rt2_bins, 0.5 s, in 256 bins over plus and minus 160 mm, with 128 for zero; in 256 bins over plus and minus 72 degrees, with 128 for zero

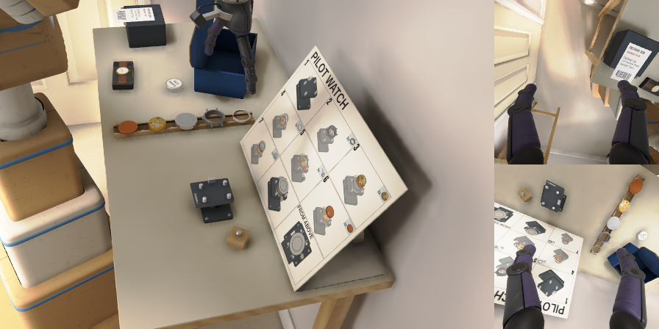R 365 -307 1131, 0 0 -100, 0 100 0, 126, tips 0 -74 146, 0 74 147. L 445 449 1083, 0 0 -100, 0 -100 0, 126, tips 0 75 146, 0 -74 147. Base. Camera -120 -970 1693, 45 54 -71, 81 -58 8

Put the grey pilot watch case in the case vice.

0 128 128 128 128 128 128 0 128 128 128 128 128 128 128 128 128 128 128 128 0 128 128 128 128 128 128 146 124 130
